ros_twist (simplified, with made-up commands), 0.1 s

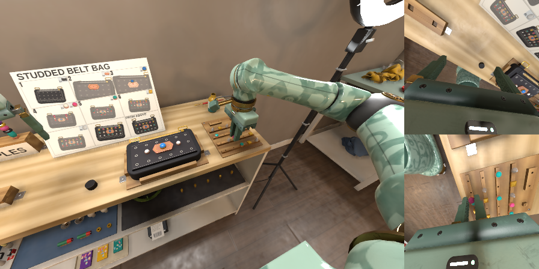R 479 -273 922, 1 1 -100, 100 0 1, 14. L 562 308 1021, 0 0 -100, 35 -94 0, 110. Base. Camera 183 -31 1281, 67 -27 -70, -37 -93 0

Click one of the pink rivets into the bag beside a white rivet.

right_twist: {linear: {x: 0.090, y: 0.176, z: 0.074}, angular: {x: 0.00, y: 0.00, z: 0.00}}
right_gripper: {position: 0.007}
left_twist: {linear: {x: 0.000, y: 0.000, z: 0.000}, angular: {x: 0.00, y: 0.00, z: 0.00}}
left_gripper: {position: 0.110}
cmd_vel: {linear: {x: 0.000, y: 0.000}, angular: {z: 0.00}}
